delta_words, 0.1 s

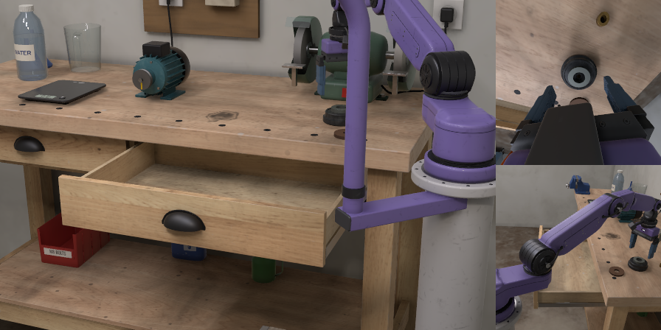R 229 469 1925, 0 100 0, 98 0 20, 94. Camera 1436, 0 33 94, 100 1 0

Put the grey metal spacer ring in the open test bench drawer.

R right 1 down 12 away 1 close 18
